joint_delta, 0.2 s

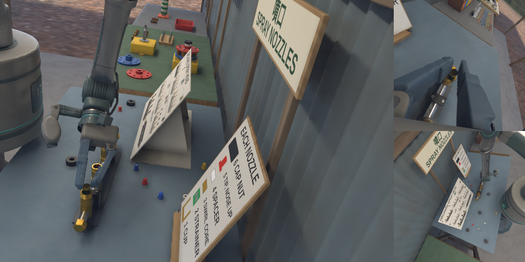R joints 30 62 128 -117 63 0, 302 -388 948, -13 -85 -52, -98 5 17, 14. Torso joints 373. Base. Camera 317 -1025 1460, 29 83 -48, 96 -24 16

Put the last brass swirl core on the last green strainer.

R500515493496502507495
